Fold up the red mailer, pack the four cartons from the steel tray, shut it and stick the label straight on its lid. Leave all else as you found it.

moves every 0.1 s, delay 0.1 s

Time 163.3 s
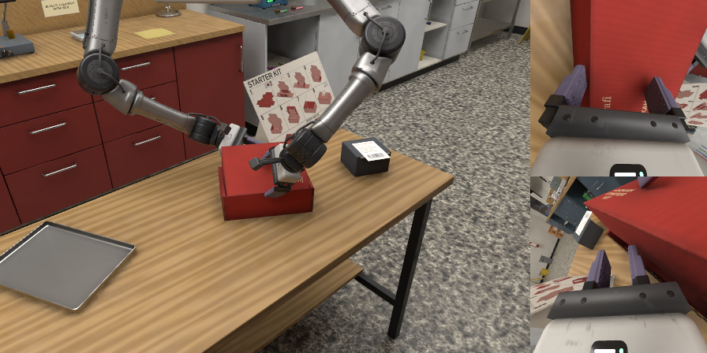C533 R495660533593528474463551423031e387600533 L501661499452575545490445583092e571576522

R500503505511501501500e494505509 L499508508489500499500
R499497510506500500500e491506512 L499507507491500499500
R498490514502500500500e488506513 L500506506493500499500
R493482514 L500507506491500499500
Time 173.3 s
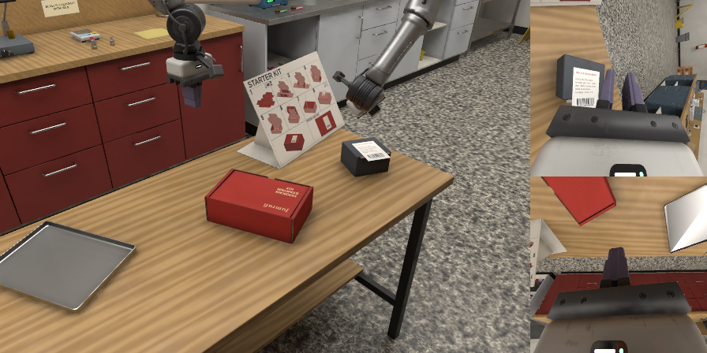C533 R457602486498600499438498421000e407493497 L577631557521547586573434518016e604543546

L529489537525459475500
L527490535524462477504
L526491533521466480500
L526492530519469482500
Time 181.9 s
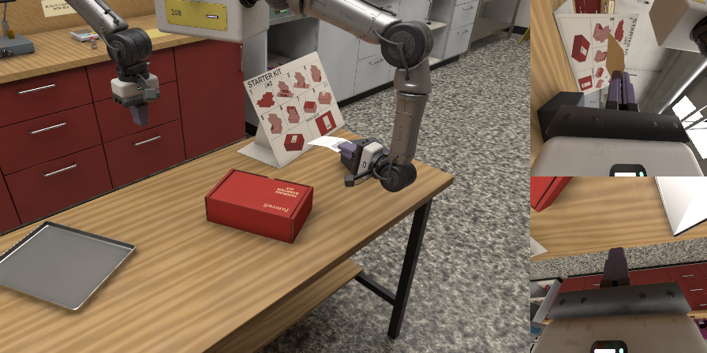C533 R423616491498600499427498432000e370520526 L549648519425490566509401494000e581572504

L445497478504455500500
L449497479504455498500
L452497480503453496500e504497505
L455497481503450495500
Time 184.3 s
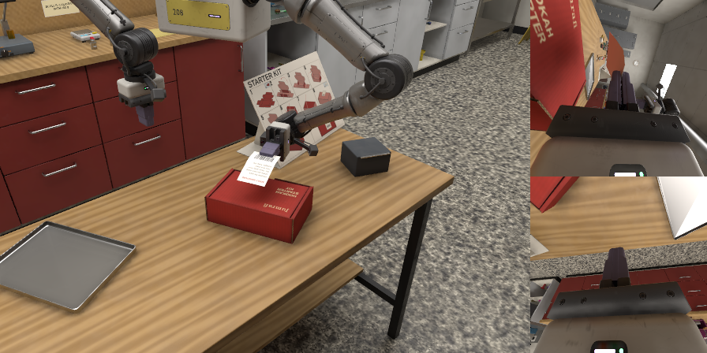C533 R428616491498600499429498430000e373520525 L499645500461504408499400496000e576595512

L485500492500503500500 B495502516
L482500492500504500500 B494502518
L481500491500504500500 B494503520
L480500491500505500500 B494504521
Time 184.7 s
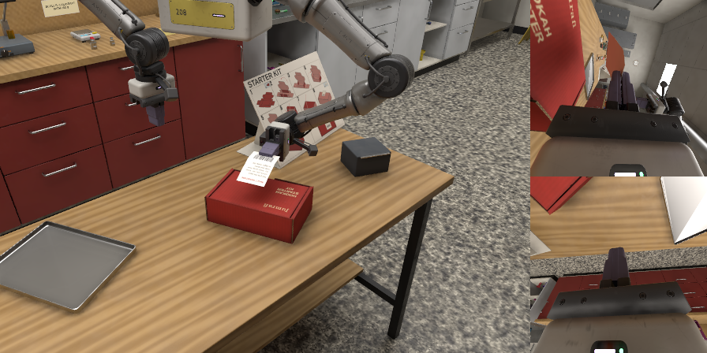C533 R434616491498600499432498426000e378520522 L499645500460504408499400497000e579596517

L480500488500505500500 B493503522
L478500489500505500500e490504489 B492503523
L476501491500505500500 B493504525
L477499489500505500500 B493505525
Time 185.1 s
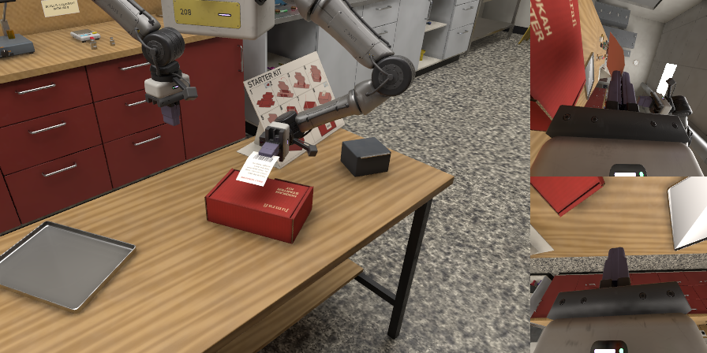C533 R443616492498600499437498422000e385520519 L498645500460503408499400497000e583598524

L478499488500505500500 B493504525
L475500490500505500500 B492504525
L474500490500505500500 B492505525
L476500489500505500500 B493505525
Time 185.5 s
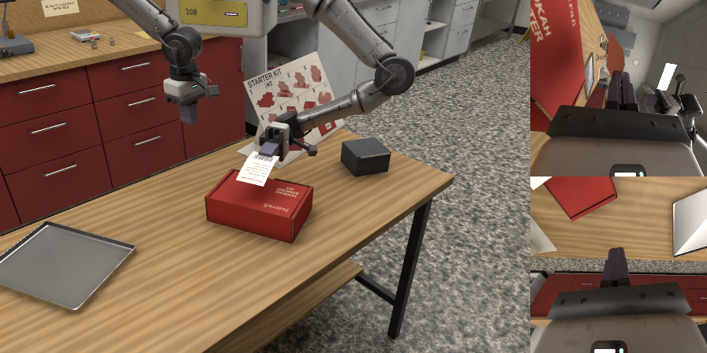C533 R454616492498600499443498418000e393520516 L498645500460503408499400497000e586601531

L478500489500506500500 B493505525
L476500490500506500500e487504488 B493505525
L476500491500505500500e487504487 B493505524
L479500491500504500500 B494505522
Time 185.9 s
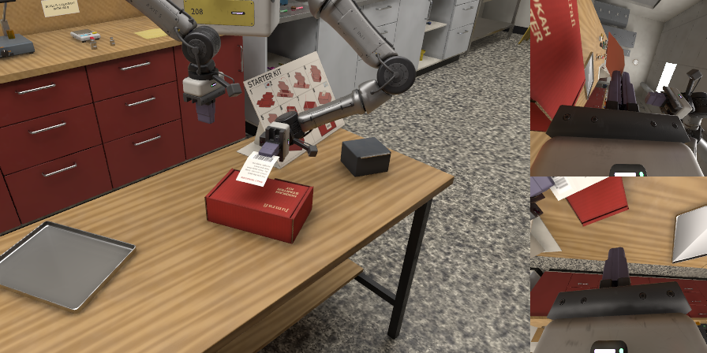C533 R464616494498600499449498414000e402520513 L499645500460503408499400497000e588603537

L479500492501504500500 B495504521
L481500492500504500500 B495504520
L482500493500504500500 B495504518
L484500494500504500500 B495504516
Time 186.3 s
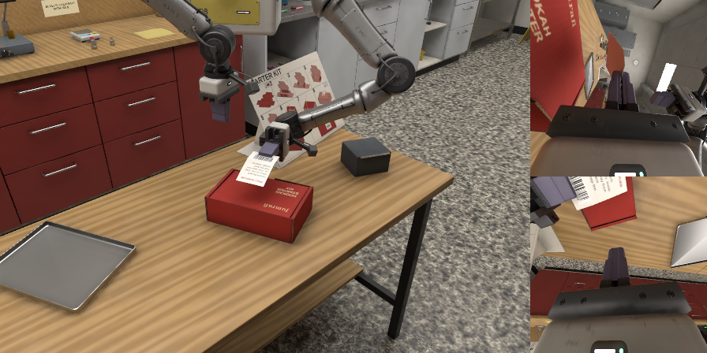C533 R473616496498600499454498411000e410520511 L499645500460503408499400497000e589605542

L485499494500503500500 B496503515
L487500495500502500500 B497503513
L489500496500502500500 B498503511
L492500496500502500500 B498502509
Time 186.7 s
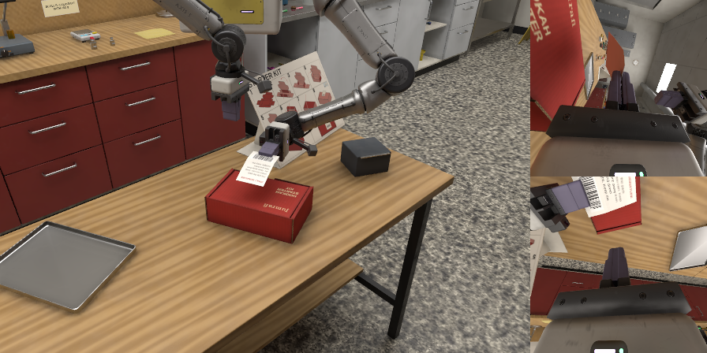C533 R479616497498600499458498409000e415520510 L499645500460503408499400497000e590607546

L494500497 B498501507
L495500499500501500500 B499501504
hold
hold
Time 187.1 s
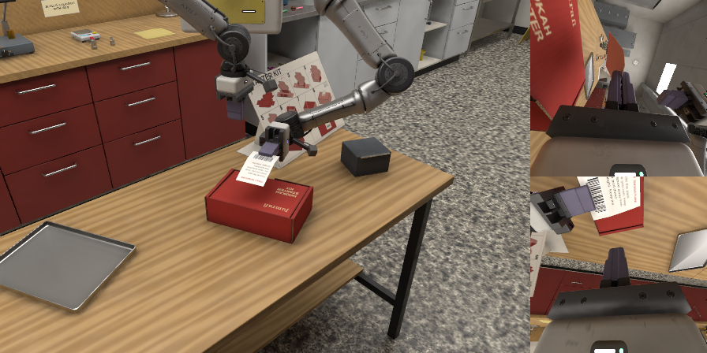C533 R481616498499600499460498409000e418520509 L499645500460503408499400497000e590608548

hold
hold
hold
R501519500 L501508500
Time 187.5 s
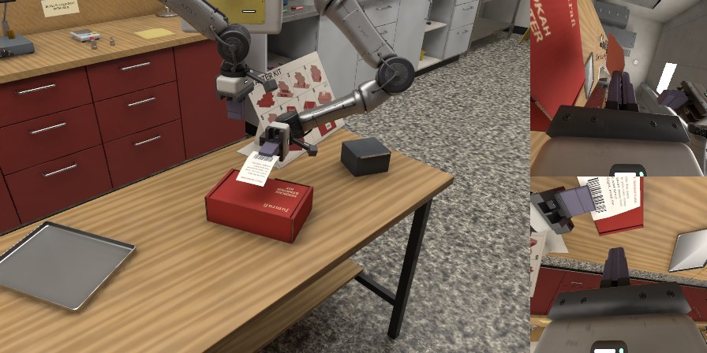C533 R481616498499600499460498409000e418520509 L499645500460503408499400497000e590608548

R501540500e506532492 L501516500
R501553501500499500500e502550489 L501522501
R501551500500499499500e496555491 L501521501500499500500
R501544499e495547495 L501518500
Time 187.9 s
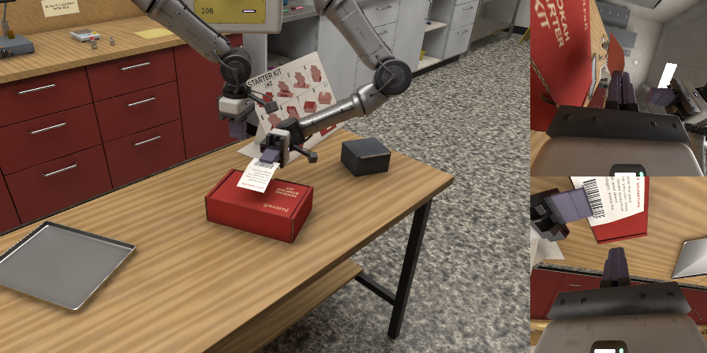C533 R482632498499600499460498408000e419531507 L499651500460503408499400497000e589609549

R501534500e498538497 L501514500
R501518500 L501508500
hold
L500502500501500499500
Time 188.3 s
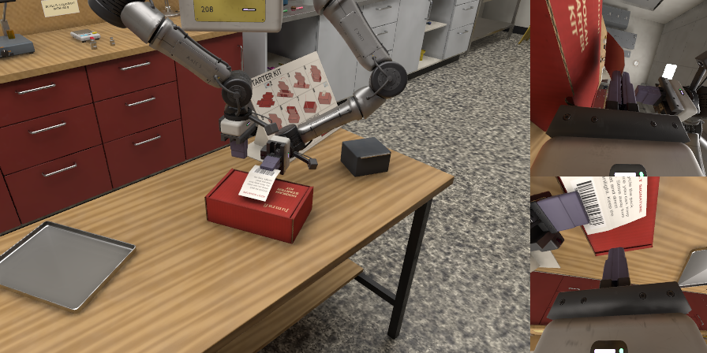C533 R482643497499600499460499408000e418546505 L500656500461503408499400497000e587611549

hold
hold
R512513490 L501504500
R524527481e520535503 L501510501501500500500
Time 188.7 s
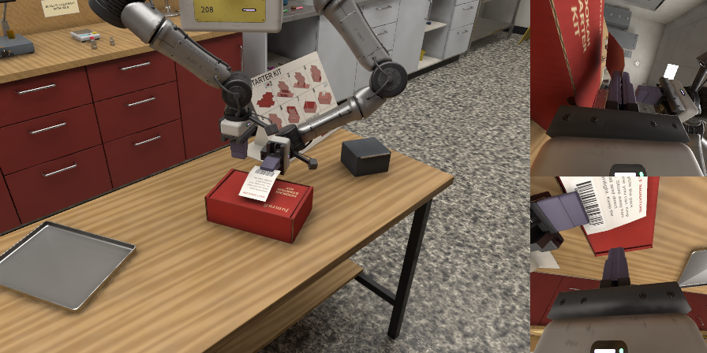C533 R482644497499600499460499408000e418547505 L500656500461504408498400496000e587611550

R530535480e522549506 L502514503502500499500
R526533482e520549508 L502514503503500498500
R517530488e515541509 L501512503504500498500
R510527493e512532508 L501511501504500499500
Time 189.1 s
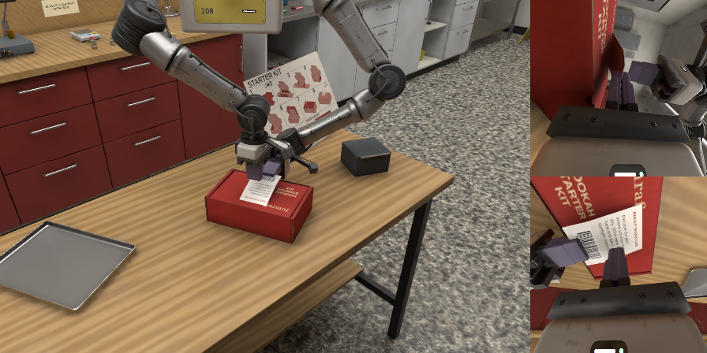C533 R493657489499600499460499408000e426563507 L500662501461507408497400493000e586613550

R505523498 L500506501
R502520499 L499502501501500500510
R500515500 L500499500500500500508
R500511500e500512504 L500498500500500500512
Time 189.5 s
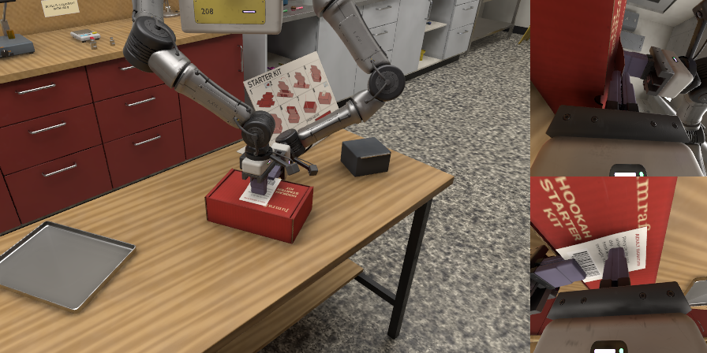C533 R495666488499600499460499408000e430574510 L500664502461510408496401490000e586613550

L501496499
L500497500
L501498500
L500499501
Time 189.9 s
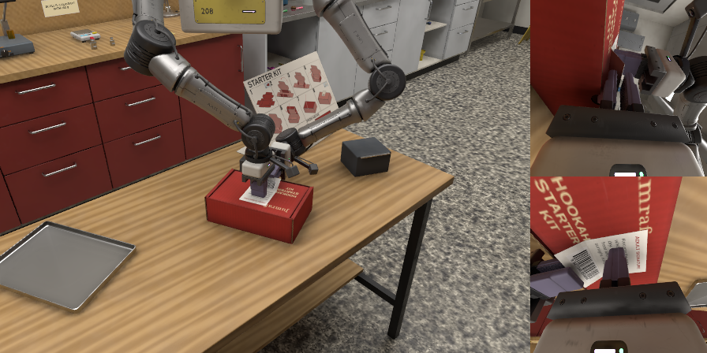C533 R495667488499600499460499408000e430576511 L500663501461510408496401490012e586613550

L503500507501500499500
L506500515502500499500
R500504501 L510498523504500498500
L512494527506500497500e516490509
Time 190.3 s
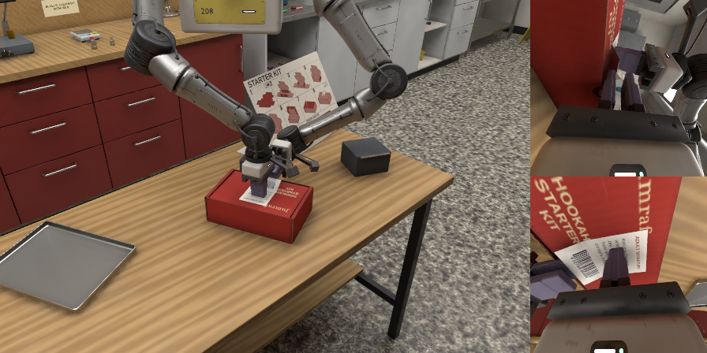C533 R495667488499600499460499408000e430576511 L502662505461512409495401489012e588613552

L512491527508500497500
L510491523508500497500
L506495514
hold
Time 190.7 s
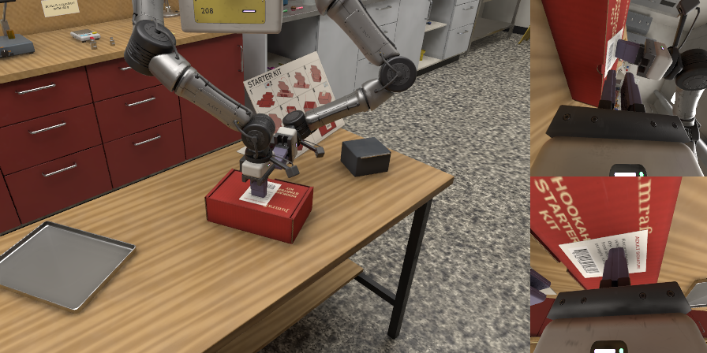C533 R495667488499600498460498408000e430576511 L506659515462524411491403478012e594608556

L500499501500500500500
hold
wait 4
L501501501
hold
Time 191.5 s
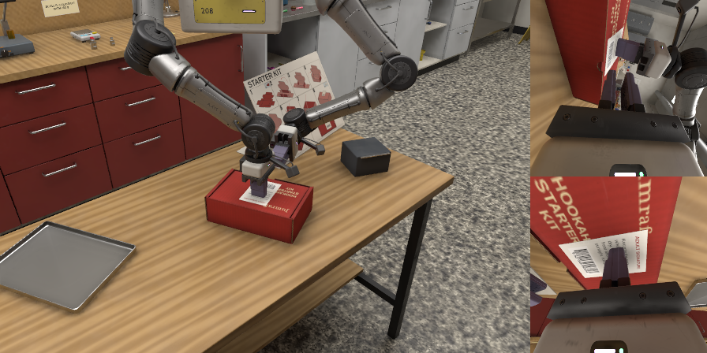C533 R495667488499600498460498408000e430576511 L506659516462524411491403478012e595608556

hold
L500500500
hold
R500501501 L501494502503500499514
R500496501 L503483506507500497500
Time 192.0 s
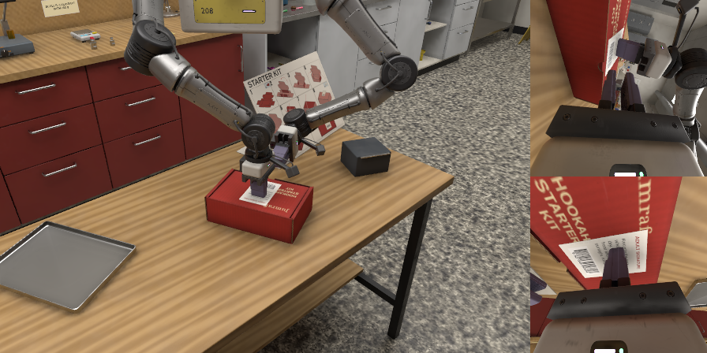C533 R495667488499600498460498408000e430576511 L507659516462524411491403478012e595608556

R501493504500500500511 L504477509509500496528
R503492508 L503478509508501496500
R505495512500500500523 L502484506506501498500
R507498515 L501492503503500499500
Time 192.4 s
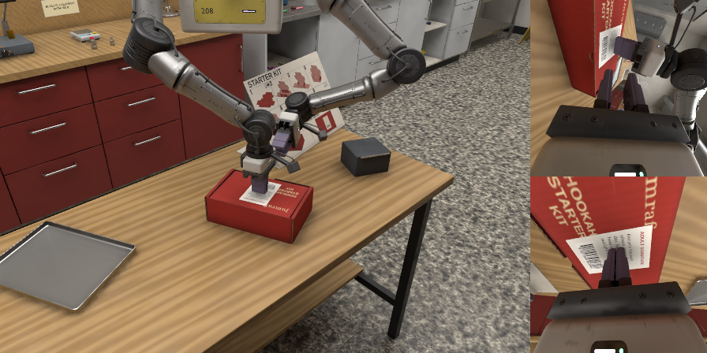C533 R495665490499600498460498408005e430575510 L508651519463536414485407467025e600603556

R508501517500500500525
R506503515
R504505511
R502506505
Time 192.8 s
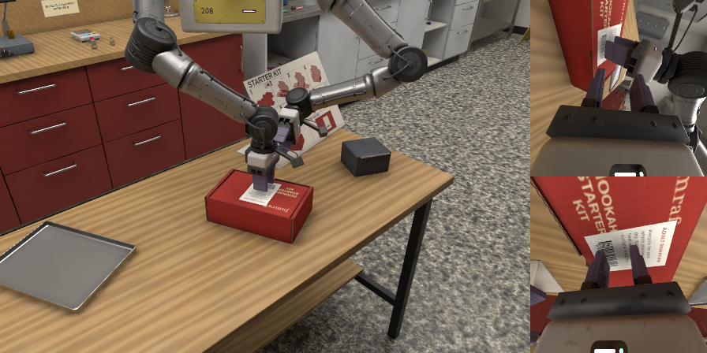C533 R498665496499600498460498408034e431575511 L508650520463538415485407465040e601602556

R501507501e499511503
R500507499e497513504
R500506500e496511504
Re499506502
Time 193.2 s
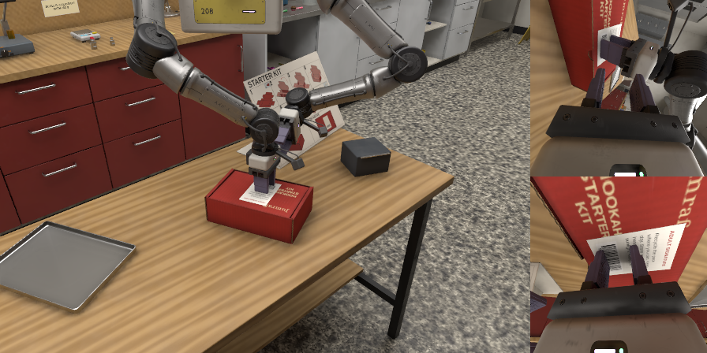C533 R499667497499600498460498408034e431578512 L508649520463538415485407466040e601602556

R500501500
R500496500
R498493496501500500513
R494493488 L500500499
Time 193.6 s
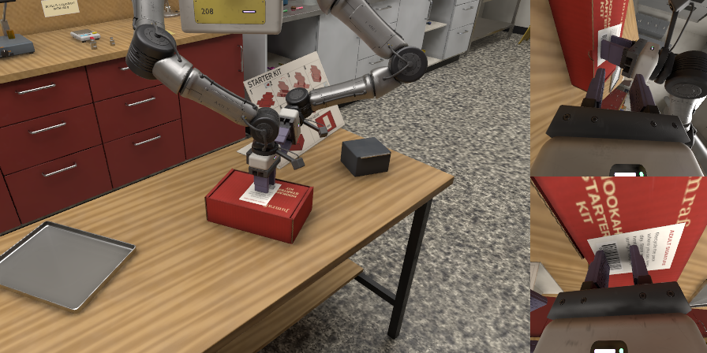C533 R499666497499600498460498408034e430579512 L508650520463538415485407465040e601602556

R491496481500500500526
R491500480
R494503485
R498506493
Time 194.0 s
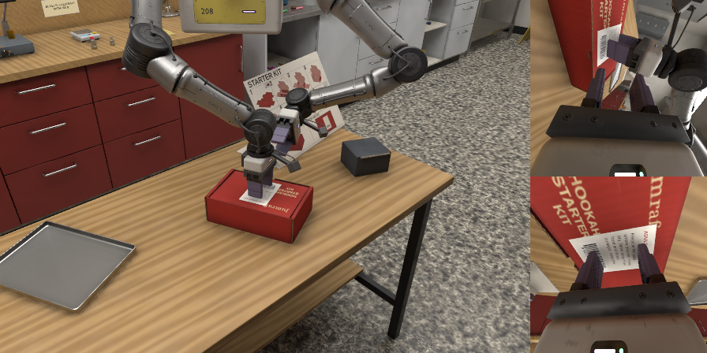C533 R495665490499600499460498408060e428578511 L508650519463537415485407466040e601602556

R500507498 L500500501500500500506
R500507501
R500505500 L500500500500500500520
hold
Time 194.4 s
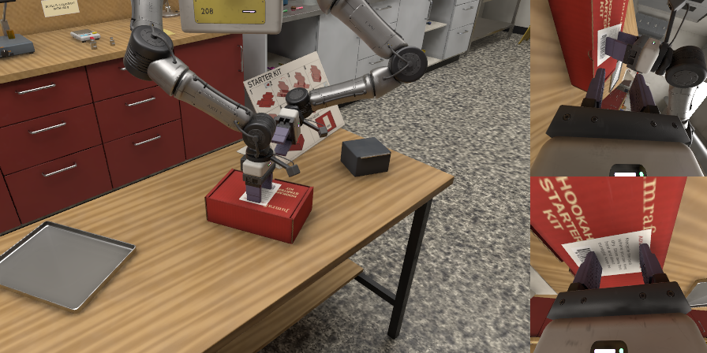C533 R495667489499600498460498408060e428579512 L508650520463537415485407466043e601602556

R500505501
hold
R499497502 L500500500500500500514
R497482503e492485494
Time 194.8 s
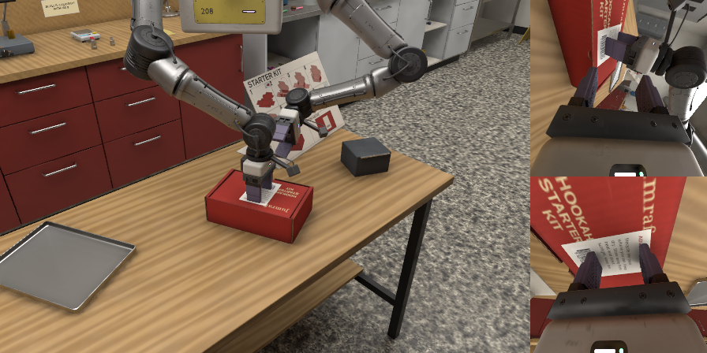C533 R495667489499600497460497408060e429579512 L508650519463537415485407466065e601602556

R492467506501500499512e484472489 L500500500500500500519
R483458509
R475457514501500500526 L500500500500500500511
R470457517
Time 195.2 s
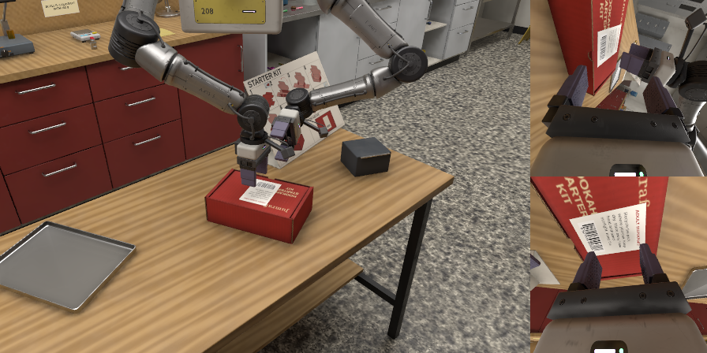C533 R490654492500600498460498408065e422570508 L508650519463537415485407466092e601602556

R472463516501500500525
R479473512
R488484508
hold
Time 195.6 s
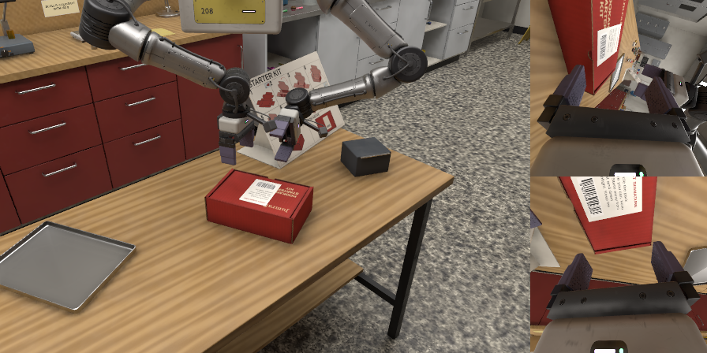C533 R481640498500600498460499408094e408559506 L508650519463537415485407466094e601602556

R499499501
hold
hold
R499499523513508500492e497504501 L510488492e509486496
R500498547527516500484 L520476484
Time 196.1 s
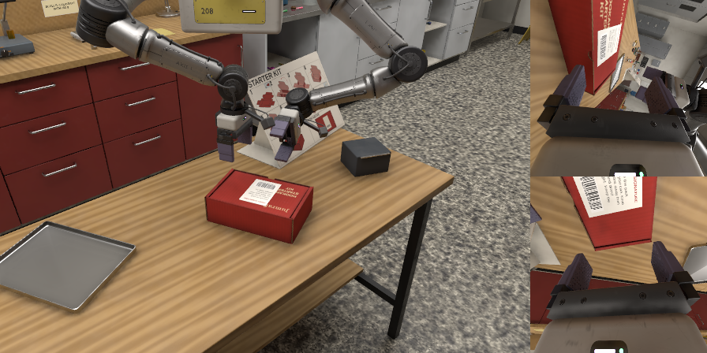C533 R480640498500600499460499408094e407558506 L508650520463537415485407466094e601602556

R501496562537522499500 L528468478
R502495568542525499477 L528468479
R501493572546528499500e474543515 L524471481
R503491572549529499476e470549521 L519477485
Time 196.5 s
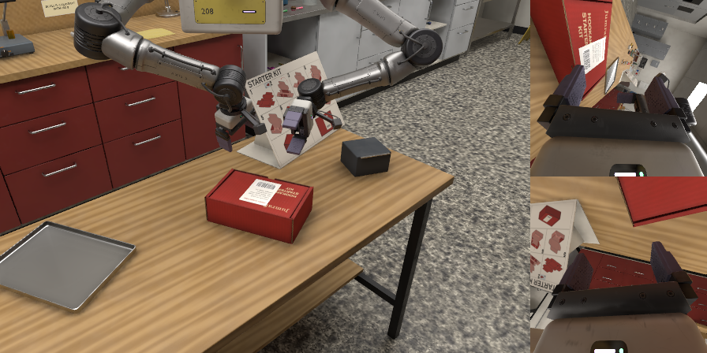C533 R480638521507590543438537431087e401568509 L518638512464538415485407465094e610589557

R503490570549530499500e466554529 L511487491
R503491568548529499486e464558537
R503490563545527499500e465555542
R503491556541525499493e467551546
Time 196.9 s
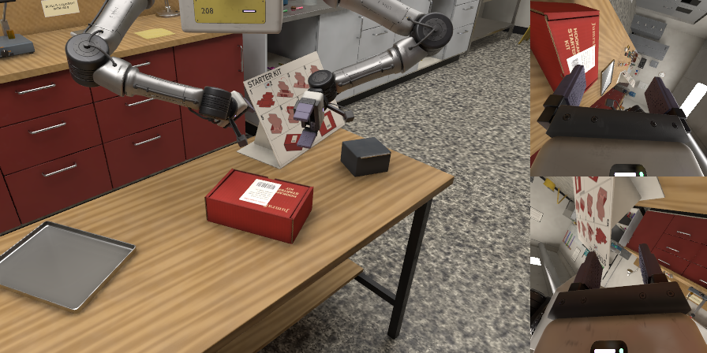C533 R482635549535546582423564497055e388588519 L523632508463538415485407465094e614581558

R502492548534521499500e472543545
R501494540527516499500e478534541
R501496523516509499500
hold
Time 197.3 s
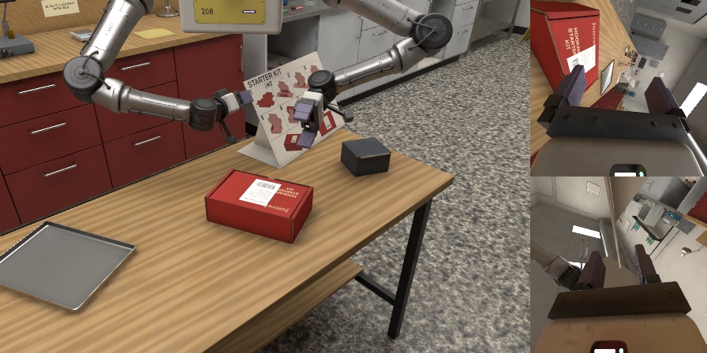C533 R483631569560504580431553549048e377606537 L523632508463538415485407465094e614582558

hold
hold
R511499510500500500492
R522497520500500500489
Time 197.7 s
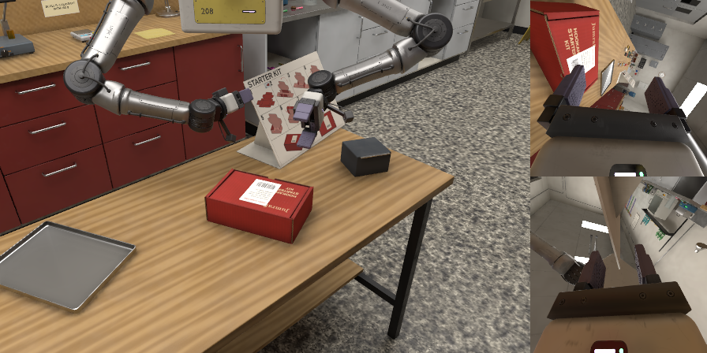C533 R483631571563500578433551554048e376608539 L523632508463537415485407466094e614582558

R525497524
R520498520500500500488
R512500516
R508500512
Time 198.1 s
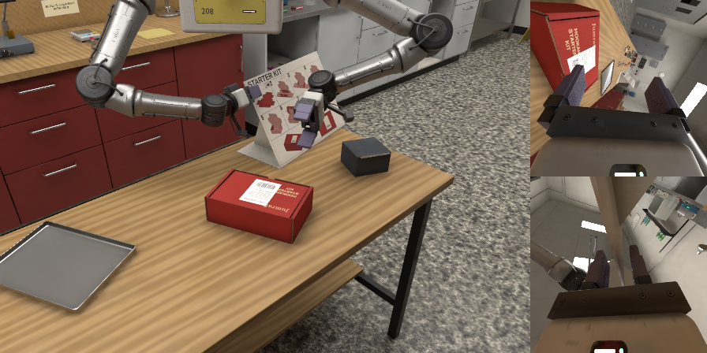C533 R491630579563499578433551554034e383612539 L523632508464538415485407466094e614582558

R505500506
R502500502
hold
R499500500500500500466
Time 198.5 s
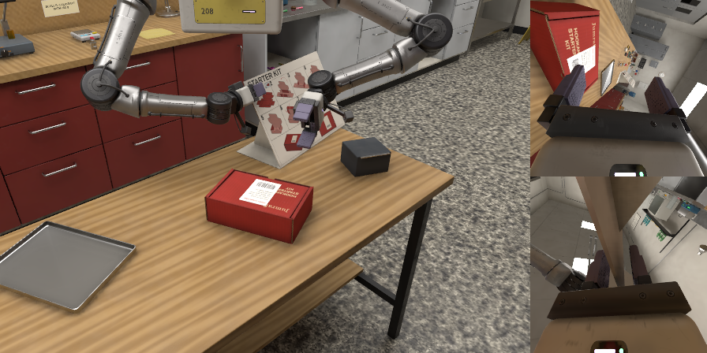C533 R494630583563500578433551554034e385613539 L523632508463538415485407466094e614582558

hold
hold
hold
hold
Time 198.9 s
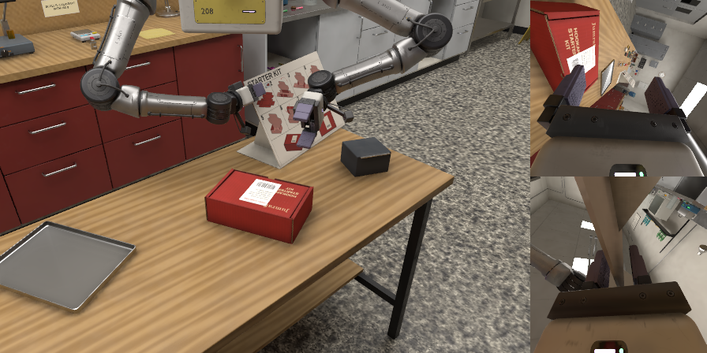C533 R494630583563500578433551554029e385613539 L523632508463537415485407466094e614582558

hold
hold
hold
hold
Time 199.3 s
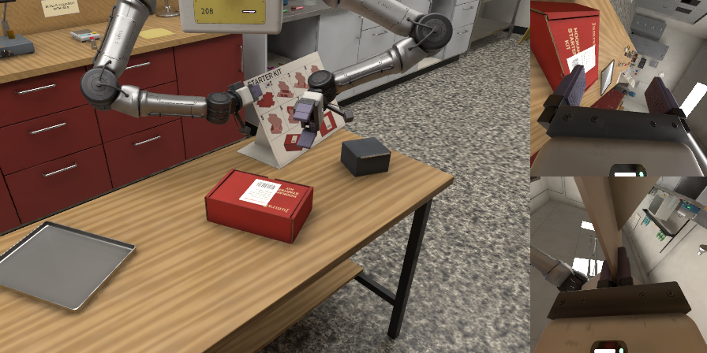C533 R494630582563500578433550554003e385613539 L523632508463537415485407466094e614582558

hold
R499500499500501500500
R496500497
R490500492500503500500
R485500488500504500500
R480500485500506500500e475491506
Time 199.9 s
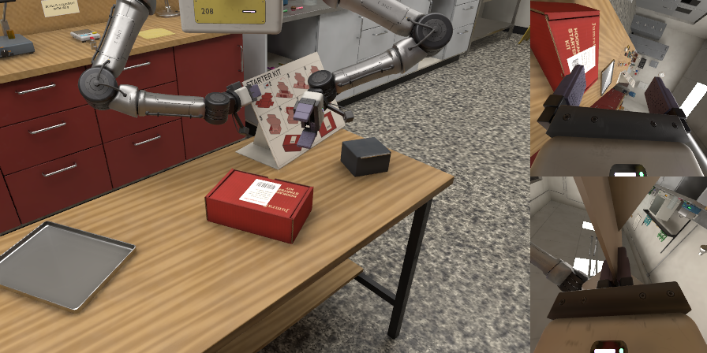C533 R492630581564500577434550555003e383612540 L523632508463538415485407466094e614582558

R479500484500506500500
R479500484500506500500
R481500486500505500500
R486500490500504500500
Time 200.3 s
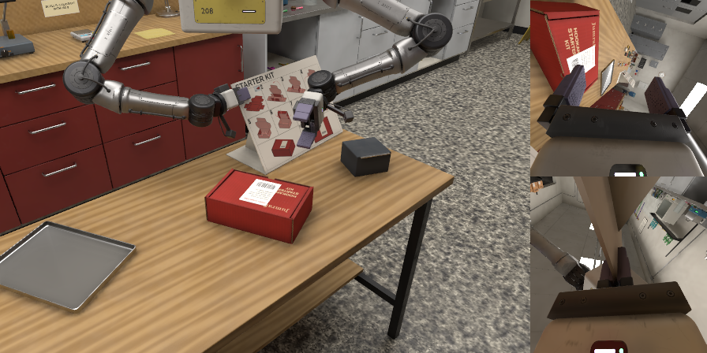C533 R484630575570500571438550561003e372609543 L523632508463537415485407466094e614582558

R492500494
R497500497500501500500
R499500499500501500537
R500500499
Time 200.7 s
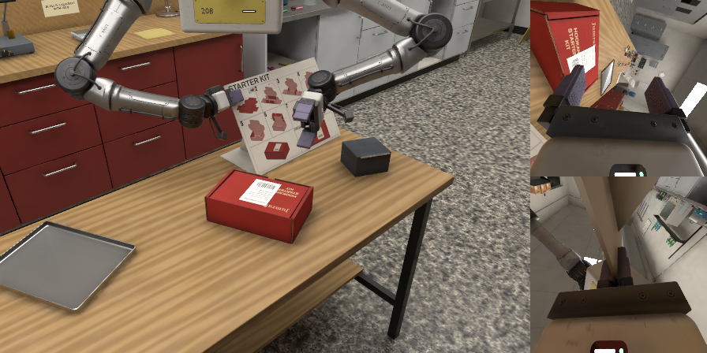C533 R480630572573500569440550563003e368607545 L523632508463538415485407466094e614582558

hold
hold
hold
hold
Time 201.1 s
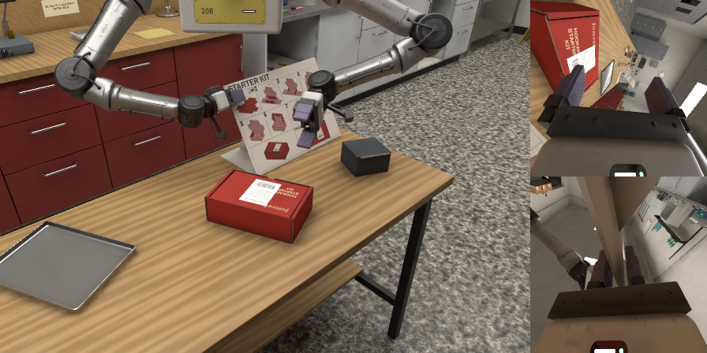C533 R480630572573500568441550563027e367607546 L523632508463537415485407466094e614582558

hold
hold
R498500498
R488501488
